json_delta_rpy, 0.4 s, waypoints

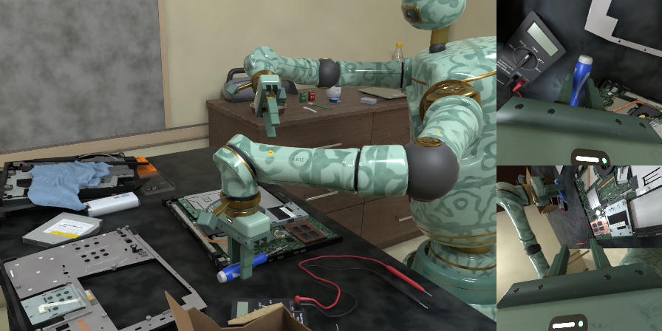R 511 191 222, -33 72 -61, 28 -55 -79, 40. L 491 538 54, 0 -2 -100, 80 -60 2, 23. Camera 288 1239 532, 24 -90 -36, -96 -26 1

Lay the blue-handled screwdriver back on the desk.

{"right": {"position": {"x": -0.1, "y": 0.1, "z": 0.1}, "rotation": {"roll": 0.1, "pitch": -0.1, "yaw": 0.0}}, "left": {"position": {"x": -0.3, "y": 2.4, "z": -40.4}, "rotation": {"roll": 0.9, "pitch": 0.0, "yaw": 0.2}, "grip": 0.01}}
